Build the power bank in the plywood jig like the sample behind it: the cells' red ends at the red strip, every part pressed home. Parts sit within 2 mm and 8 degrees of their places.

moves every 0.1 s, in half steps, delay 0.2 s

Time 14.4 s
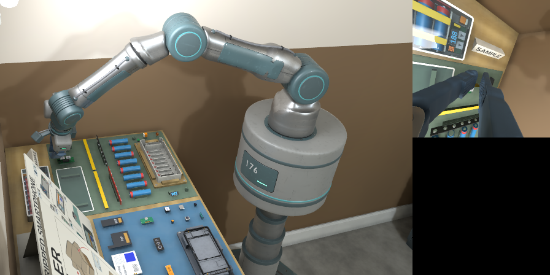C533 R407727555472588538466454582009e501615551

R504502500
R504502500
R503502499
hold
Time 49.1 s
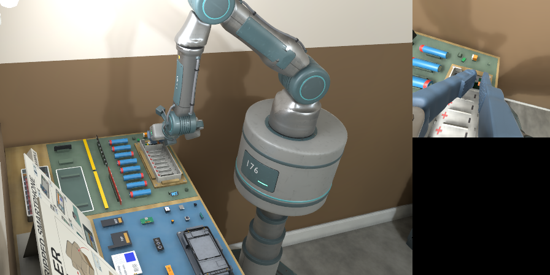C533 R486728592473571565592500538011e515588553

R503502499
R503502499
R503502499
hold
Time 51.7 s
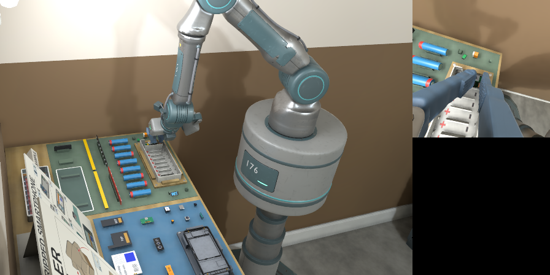C533 R486728592477580556592500538011e517583559

hold
hold
hold
R500502500
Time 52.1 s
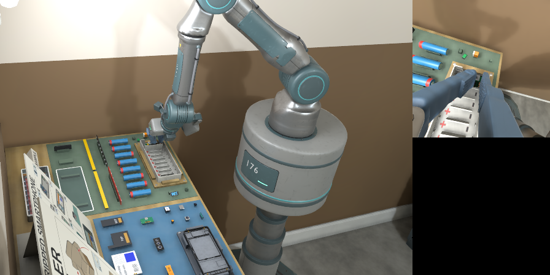C533 R486728591477580555592501538011e517583559

R498502499
R498500499
hold
hold
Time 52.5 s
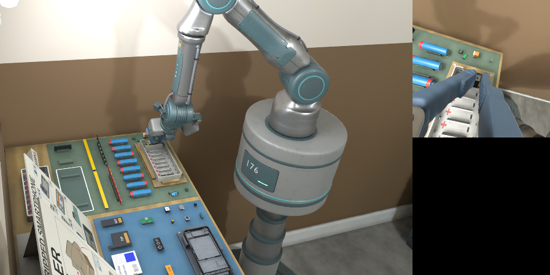C533 R486728591477580555592500538011e517583559

hold
R502496501
R502492501
R500488500
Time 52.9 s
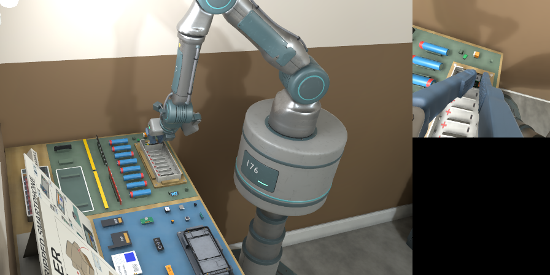C533 R486728591477580555592500538011e517583559

R490482494
R480478490
R484484491
hold
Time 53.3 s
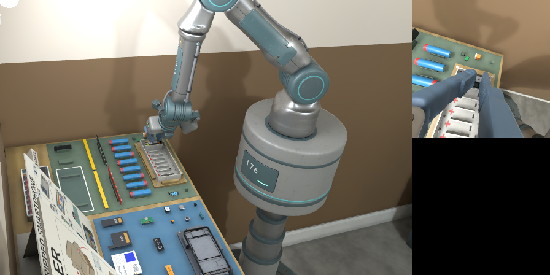C533 R484726591477580555592501538011e518581559

hold
hold
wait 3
R515510506
R526520511
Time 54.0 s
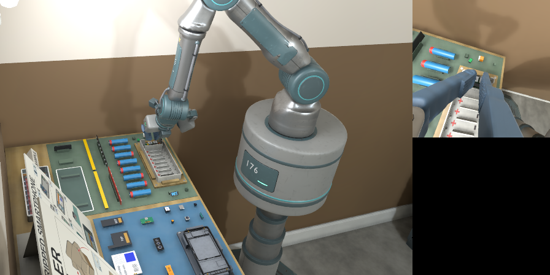C533 R482725590477580555592500538011e519580559

R522516509
hold
R503502499
R502506501
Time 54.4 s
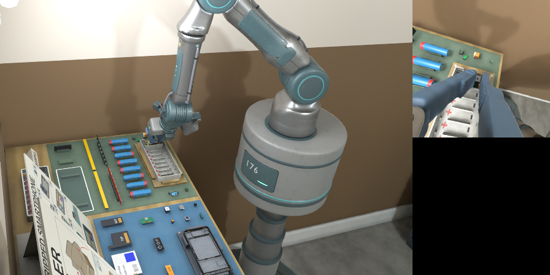C533 R486728592477580555592501538011e517582559

R501510503
R500516504
R500522506
R500526506
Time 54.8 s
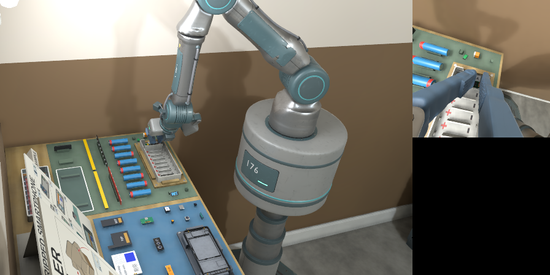C533 R486729591476580555592501538011e516583559

hold
R499526508
hold
hold
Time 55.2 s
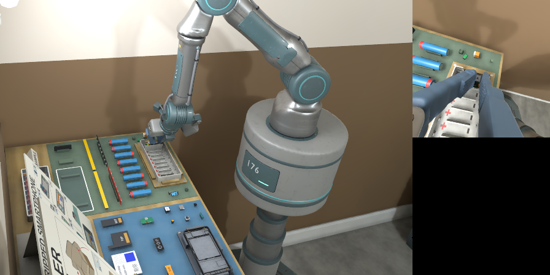C533 R486729591476580556592501538011e516584559

R500508504
R502492501
R502484501
R504480500
R504476500
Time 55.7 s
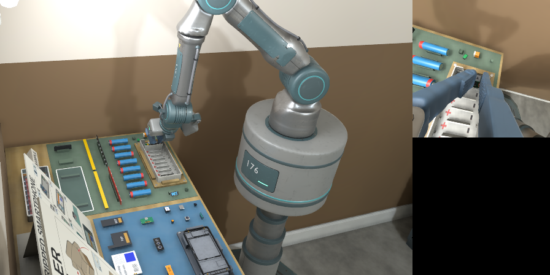C533 R485728591477580555592500538011e517583559

R504474495502500501518
R510478476505502498500
R517484449510504497500
R523488423515504495500
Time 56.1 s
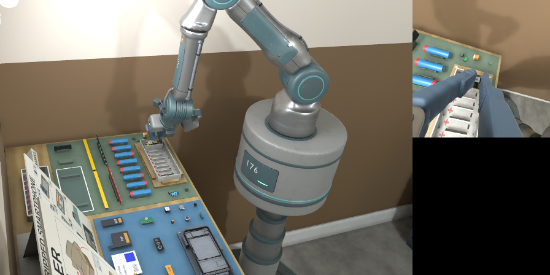C533 R486724591477580555592500538011e520579560

R527488407518506494500
R532488400518506494500
R532490401519506495500
R532492400520508496500
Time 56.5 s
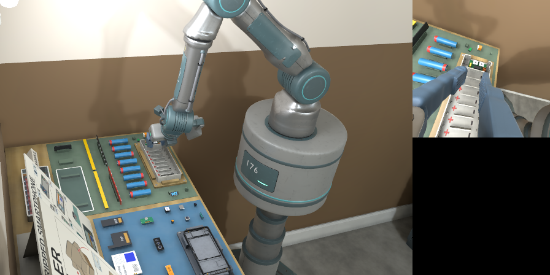C533 R490721576481575564593494535029e523581544

R531494400518508495500
R530496399517508497500
R528500400517508497500
R529502400519508498500
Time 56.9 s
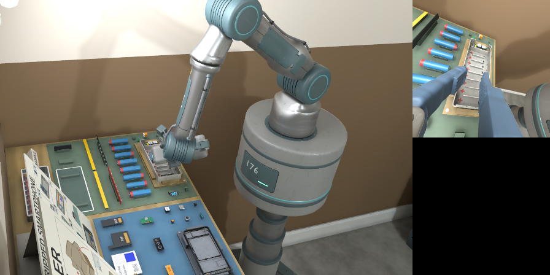C533 R496720554487565575595486529029e529587525

R528504404517508497500
R523504420514508498500
R516502440511506501500
R510502460506504501500
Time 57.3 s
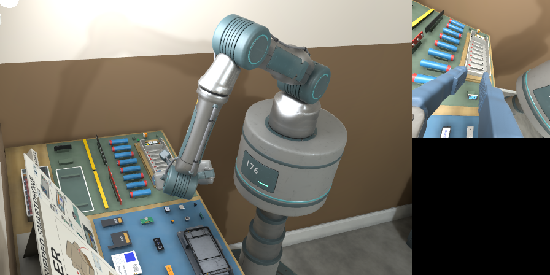C533 R502720532492555583596481521029e534599509

R509502475504504500500
R504506488
R501512498
hold
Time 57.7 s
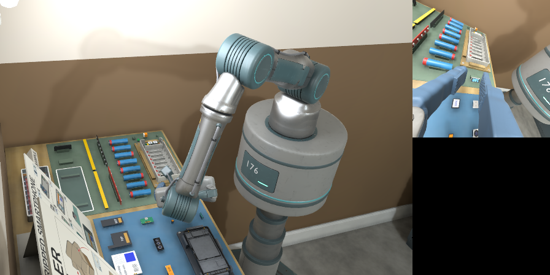C533 R505721522495549587597480516029e537606503

hold
hold
hold
hold
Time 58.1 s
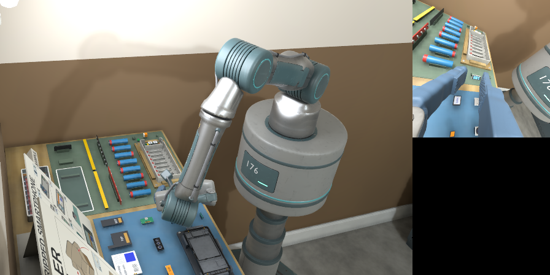C533 R505723522496549587597480516029e536608502

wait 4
R498500504
hold
hold
hold
R507512533492500498500
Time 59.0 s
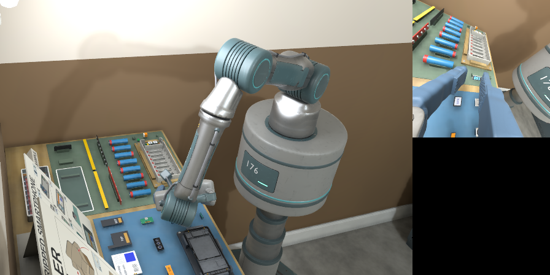C533 R505723522496549587597480516029e536608502

R513528564484502496500
R514536564483504498500
R509534540487502498500
R504526515
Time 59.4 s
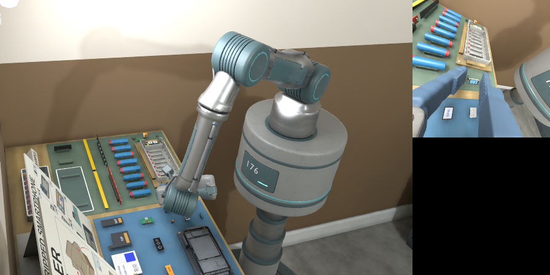C533 R507728532498556583597480516029e533604506

R503514504
R500506500
R497500501
R496498500
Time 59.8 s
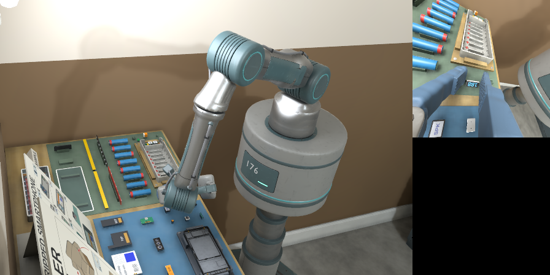C533 R507733533498558581596479517029e532606507

R494498499
hold
R500500500
hold
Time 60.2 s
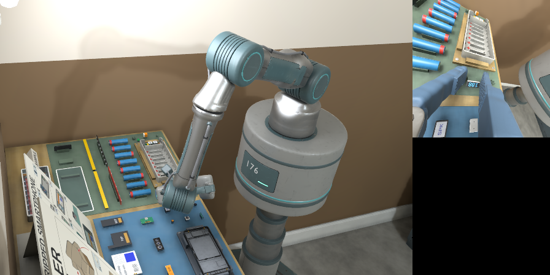C533 R506733533498558581596479517029e531606507

hold
R502500501498500499493
hold
hold
R502498501500500500496
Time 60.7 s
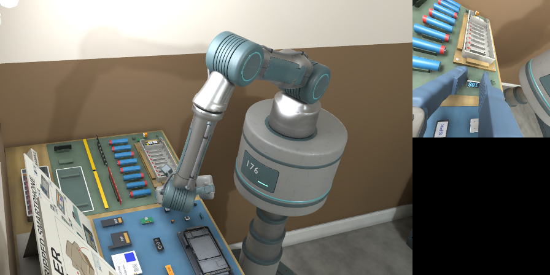C533 R506733533498559581596480517024e531606507

hold
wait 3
R504496502
R504490500
R503474499
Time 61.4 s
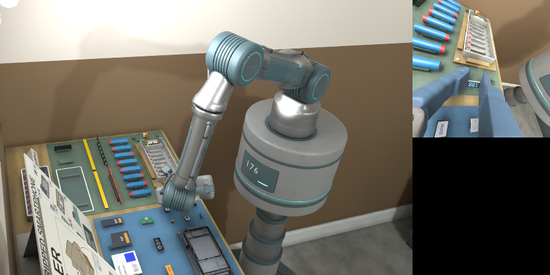C533 R506733533498559581596480517024e531606507

R501458498
R502450501
R500452504
R494468523492500498500
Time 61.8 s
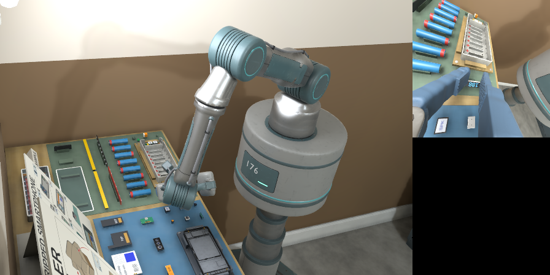C533 R506727532498559581596480517024e533600509

R485486546484498497500
R476496571476494495500
R471498583469494495500
R471498588467494496500
